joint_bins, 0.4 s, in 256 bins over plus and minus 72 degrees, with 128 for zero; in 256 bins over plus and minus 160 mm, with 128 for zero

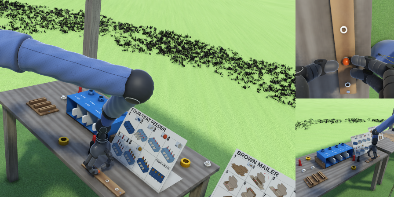R joints 72 83 -116 115 -49 -19 -31, 417 -579 33, 0 1 -100, -83 56 1, 25, tips 0 -24 158, 15 23 161, -15 23 160. Torso joints 886. Base. Camera -798 -1081 1093, 88 22 -43, 31 -94 14

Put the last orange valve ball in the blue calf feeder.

131 125 121 125 133 128 127 42 128 128 128 128 128 128 128 128 128 128 128 128 128
